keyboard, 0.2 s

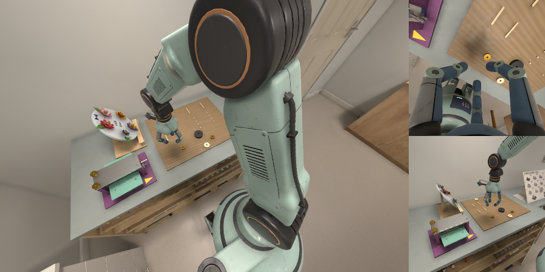R -154 538 359, 0 100 1, 81 0 59, 40, tips 0 -28 147, 24 14 147, -24 14 147. Base. Camera 691, 0 82 57, 100 0 0

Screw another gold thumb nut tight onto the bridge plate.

> d44 f11 w22 q4
